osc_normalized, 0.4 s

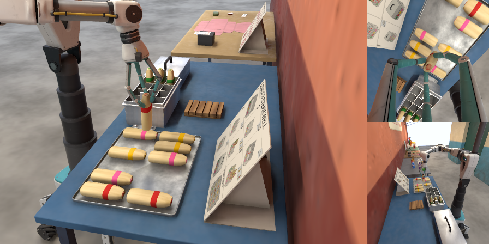R 538 -175 211, 19 5 -98, -95 -24 -19, 31, tips 0 -11 195, 25 8 199, -26 8 199. Base. Camera 1106 -1009 689, -41 77 -49, 89 46 -1

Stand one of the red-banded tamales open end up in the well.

[-0.315, 0.467, 0.198, -0.001, -0.004, 0.006, 0.82, 0.000, 0.000, 0.000, 0.000, 0.000, 0.000, 0.000, 0.000, 0.000, 0.000, 0.000, 0.000]
